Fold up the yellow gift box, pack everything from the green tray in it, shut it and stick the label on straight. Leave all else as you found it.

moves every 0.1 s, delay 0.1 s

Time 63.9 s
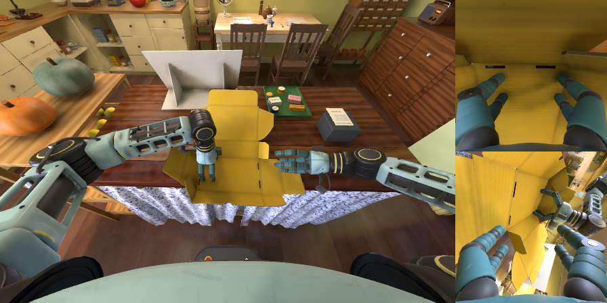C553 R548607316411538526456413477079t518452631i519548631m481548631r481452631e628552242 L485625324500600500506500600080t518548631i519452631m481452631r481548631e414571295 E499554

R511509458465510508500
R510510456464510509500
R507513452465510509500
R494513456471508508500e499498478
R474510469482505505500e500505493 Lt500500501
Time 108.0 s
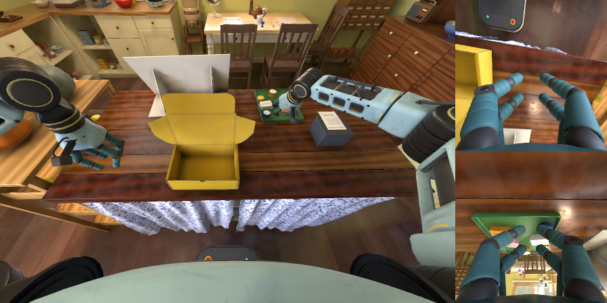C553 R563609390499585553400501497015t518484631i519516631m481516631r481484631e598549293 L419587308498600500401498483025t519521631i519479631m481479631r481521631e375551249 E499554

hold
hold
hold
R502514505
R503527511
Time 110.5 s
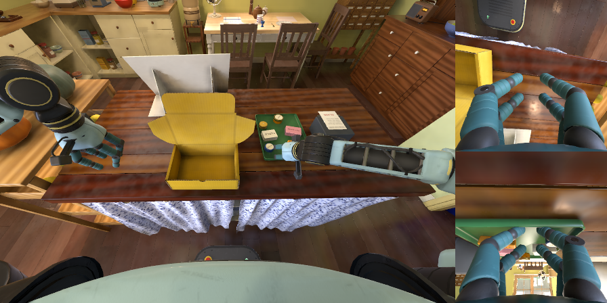C553 R558621337499581558400501497016t519484631i519516631m481516631r481484631e621553267 L419587308498600500401498483025t519521631i519479631m481479631r481521631e375551249 E499554

R496501459t500501499i500501501
R497501468
R498501479
hold
hold
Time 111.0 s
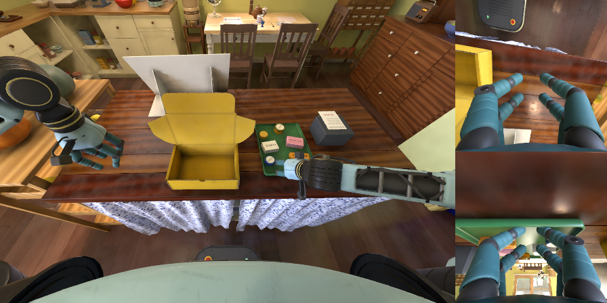C553 R556621322499581558400501497016t518484631i519516631m481516631r481484631e624554261 L419587309498600500401498483025t519521631i519479631m481479631r481521631e375551249 E499554

hold
hold
R501489504489501499500t500500501e496490511
R502477509479500498500i500501500e493482519
R503469513475494497500e492478520
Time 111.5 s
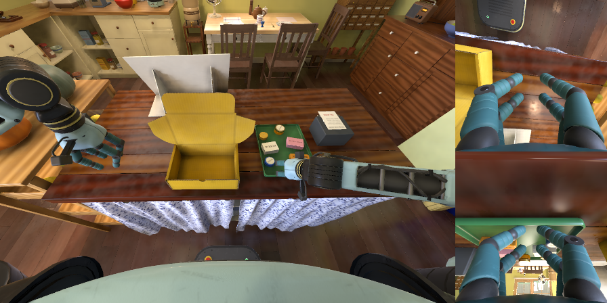C553 R557620322500585552400502497016t519484631i519517632m481516631r481484631e624554261 L419587309498600500401498483025t519521631i519479631m481479631r481521631e375551249 E499554

R505470514477486496500t500494500i500505500m500506500r500494500
R510475513482475495500t500489500i500510500m500511500r500489500
R514481511487467494500
R517484510490460493500
R519486511492456493500
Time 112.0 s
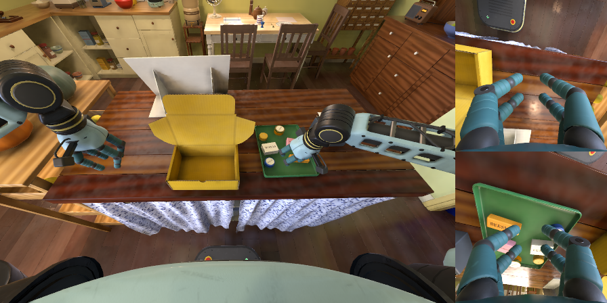C553 R560611327496597524406505466034t519474631i519525632m481525631r481475631e622548266 L419588309498600500401498483025t519521631i519479631m481479631r481521631e375551249 E499554

R520486512492453492500
R520487512492453492500
R520490512491453492500e493493512
R519496511492454492500e491495515
R518509510493457493500e490498516
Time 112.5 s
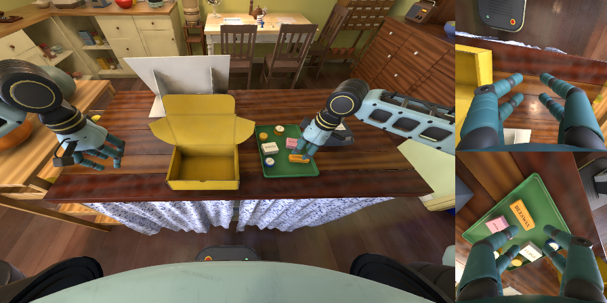C553 R569605332496600508452505413037t519473631i519527632m481527631r481473631e621545268 L419588309498600500401498483025t519521631i519479631m481479631r481521631e375550249 E499554

R515522508494463494500
R510521505496476496500
R505512502
hold
hold
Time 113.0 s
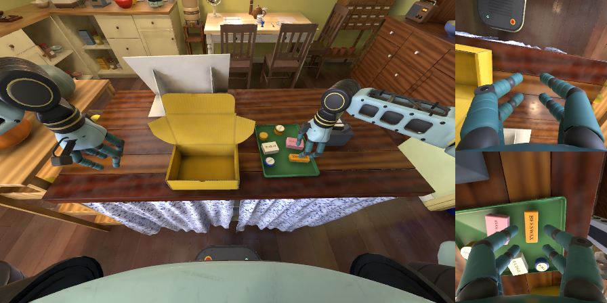C553 R574611335501600500491500400037t519473631i519527632m481527631r481473631e618545273 L419587308498600500401498483025t519521631i519479631m481479631r481521631e375551249 E499554

hold
hold
hold
R501512499
R501525499500499500500
R501534499
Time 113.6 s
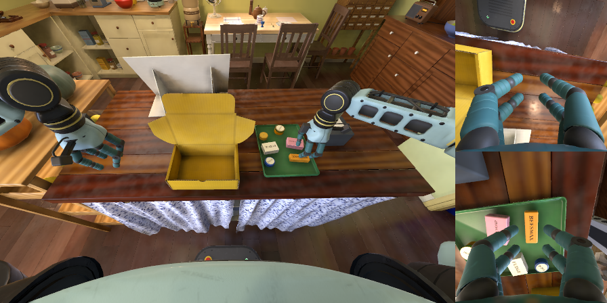C553 R574612335501600500491500400037t519473631i519527632m481527631r481473631e618546273 L419587309498600500401498483025t519521631i519479631m481479631r481521631e375551249 E499554

R501534499
R501523498
R501511498
hold
Rt500506500i500494500m500494500r500505500
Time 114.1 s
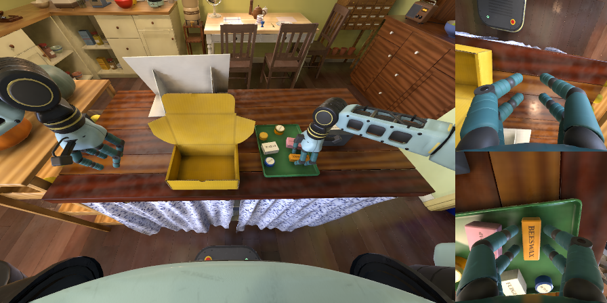C553 R574624334501600499492500400037t519473631i519527632m481527631r481473631e617549274 L419587308498600500401498483025t519521631i519479631m481479631r481521631e375551249 E499554

hold
Rt500506500i500494500r500505500
Rt500506500i500494500m500494500r500505500
Rt500506500i500494500m500494500r500505500
Rt500501500i500499500m500499500r500505500
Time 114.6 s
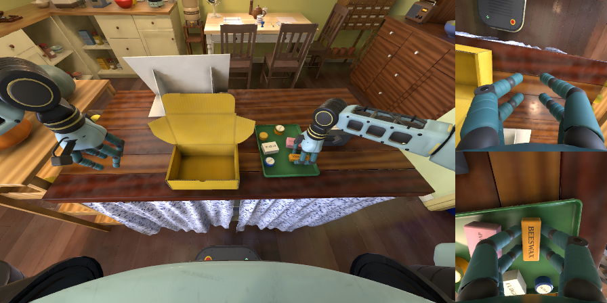C553 R574624334501600500492500400026t519479632i519521632m481521631r481478631e617549274 L419587309498600500401498483025t519521631i519479631m481479631r481521631e375551249 E499554

Rt500504498i500493498m500495498r500505499
Rt500509496i500486495m500487495r500512496
Rt500514494i500479491m500479491r500518492
Rt500514495i500478491m500479492r500519492
hold
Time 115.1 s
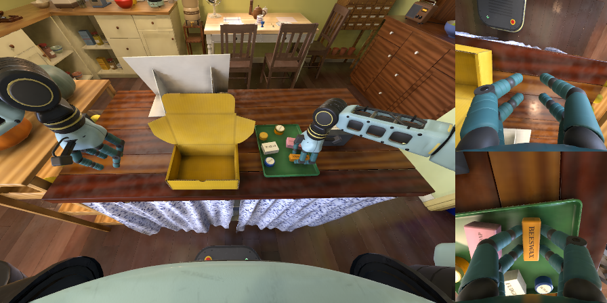C553 R574624334501600500492500400021t519482631i519519631m481519631r481481631e617549274 L419587309498600500401498483025t519521631i519479631m481479631r481521631e375551249 E499554

Rr500517493
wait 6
R500488499
R500475499
R499457499
R496446497500502500500e501482497
R485446492500507500500
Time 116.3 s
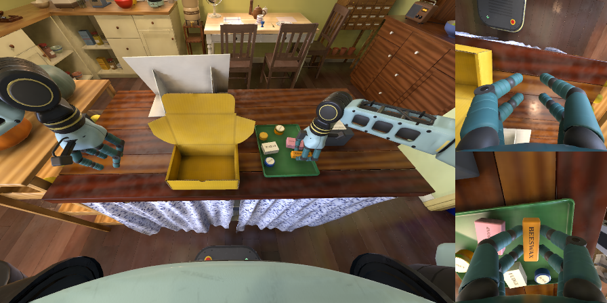C553 R574617334501600500492500400020t519482630i519518631m481518631r481482630e618548273 L419587308498600500401498483025t519521631i519479631m481479631r481521631e375551249 E499554

R472454485500514500500
R456470477499521500500
R443482471499527500500
R433490467499532500500e478488526
R426494466500536500500
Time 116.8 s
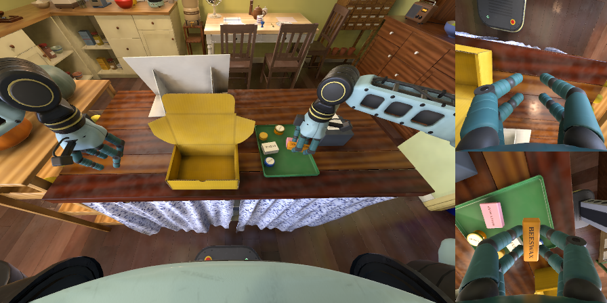C553 R561599328501600501469501405020t519482630i519518631m481518631r481482630e616541275 L419588309498600500401498483025t519521631i519479631m481479631r481521631e375551249 E499554

R421496475500539500500
R417499486500539501500
R415502500500539501500e432491546
R414504509500539501500e425494541
R415504514500539501500e421497533
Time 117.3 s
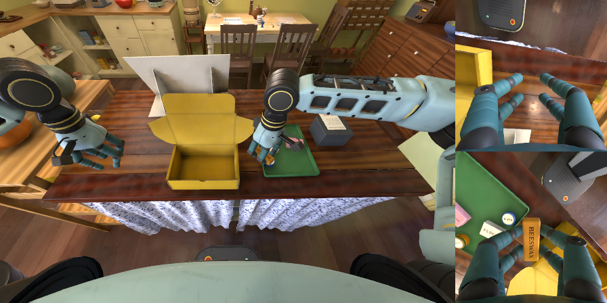C553 R527598320502600500423502436020t519482630i519518631m481518631r481482630e597536293 L419588309498600500401498483025t519521631i519479631m481479631r481521631e375551249 E499554

R415504516501538502500e420501524
R415505516502538502500e418504515
R420505515502536502500e419507507
R444503509502525501500
R472501504
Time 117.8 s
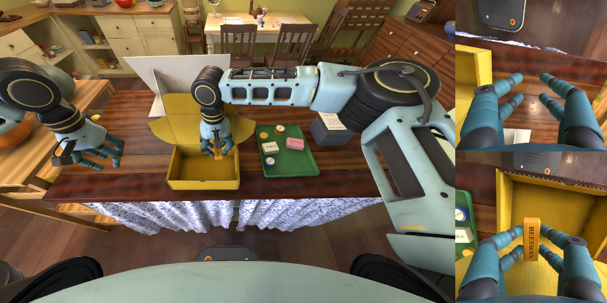C553 R490600328502600499401502489020t519482630i519518631m481518631r481482630e561536303 L419588308498600500401498483025t519521631i519479631m481479631r481521631e375551249 E499554

R493500500501504502500
R501500499501501502500
hold
R500502499
R500516500
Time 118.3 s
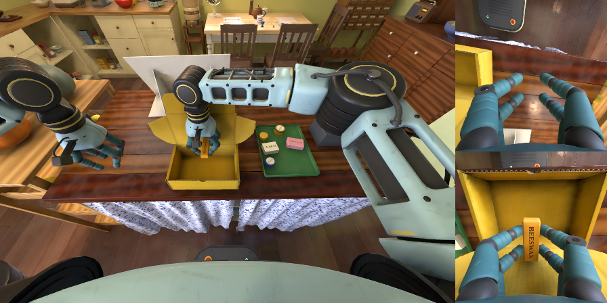C553 R483600329501600500400501500020t519482630i519518631m481518631r481482630e554537303 L419587308498600500401498483025t519521631i519479631m481479631r481521631e375551249 E499554

R501532500
R502546500
R503552499e495525502
R502547499e494523501
R502538498t500509497i500484494m500486495r500513495e496517500
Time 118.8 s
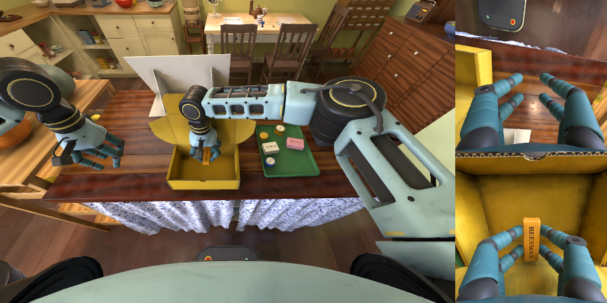C553 R483614329501600500400501500020t519483630i519518631m481518631r481482630e553544304 L419588308498600500401498483025t519521631i519479631m481479631r481521631e375551249 E499554

R502523499t500503499i500495498m500495498r500505498
R501511499t500499500i500501500m500501500r500499500
R501503499t500497500i500503500m500503500r500497500
Rt500497500i500504500m500504500r500497500
hold
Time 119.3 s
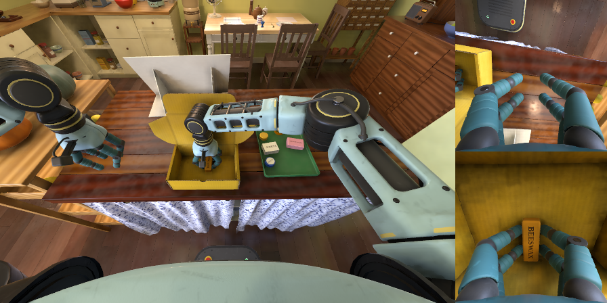C553 R483625329501600500400501500024t519480631i519520631m481520631r481479631e552549304 L419588308498600500401498483025t519521631i519479631m481479631r481521631e375551249 E499554

hold
hold
R501485499
R501468499i500502500
R501448499t500499500
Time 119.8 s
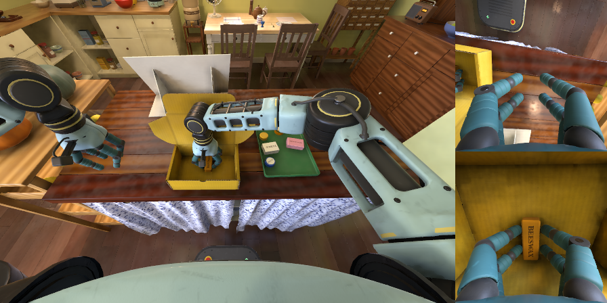C553 R483622329501600500400501500028t519478631i519523631m481522631r481477631e552549304 L419588308498600500401498483025t519521631i519479631m481479631r481521631e375551249 E499554

R506437498t500494500i500506500m500506500r500494500e509468498
R525442493500501500500t500488500i500511500m500511500r500489500
R549456489
R571474484
R584487482499501499500i500503500e577490485
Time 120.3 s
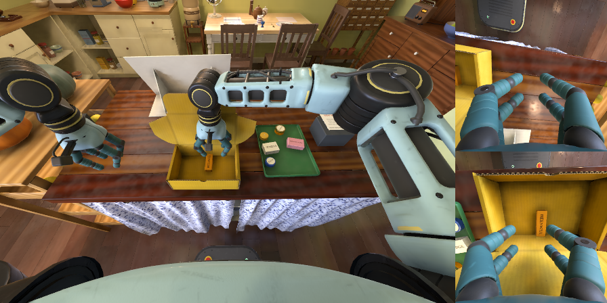C553 R494600327500600501400500501048t519468631i519532631m481531631r481469631e563536303 L419588308498600500401498483025t519521631i519479631m481479631r481521631e376551249 E499554

R589494480e580495476
R589497481e578498467
R588498490498501499500e571505462
R583499505e560507461
R568500533e533508477
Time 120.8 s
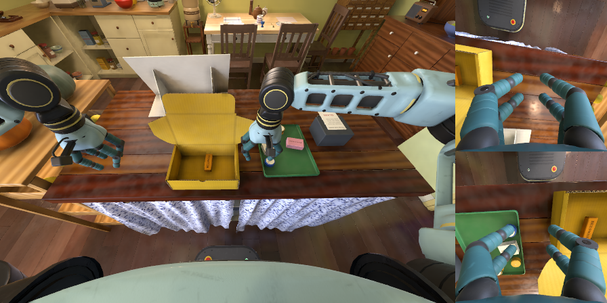C553 R531597321500600501400500502051t519466631i519534631m481533631r481467631e598534292 L419588308498600500401498483025t519521631i519479631m481479631r481521631e375551249 E499554

R552503559499501498500e506507497
R540504577e486506513
R535505583500502499500e475507521
R535506583e466509526
R535510579e459514528
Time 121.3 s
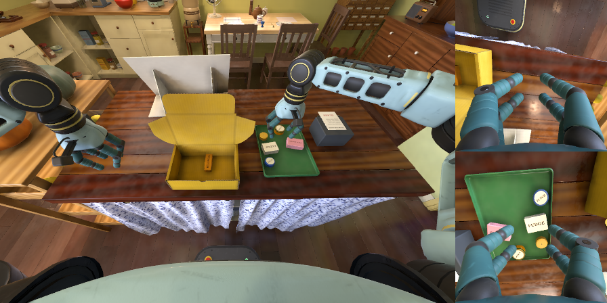C553 R552599349500600498400500503051t519466631i519534631m481533631r481467631e602538289 L419588309498600500401498483025t519521631i519479631m481479631r481521631e375551249 E499554

R530525565502501499500e457520526
R523539548e461524520
R514535527e474522513
Re487512507
R503506502
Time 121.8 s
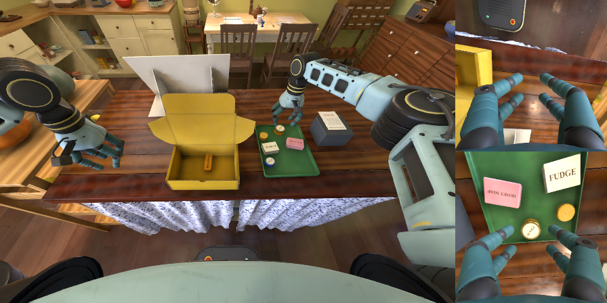C553 R562610372500600498400500504051t519466631i519534631m481533631r481467631e585545299 L419588308498600500401498483025t519521631i519479631m481479631r481521631e375550248 E499554

hold
hold
hold
hold
R501501499
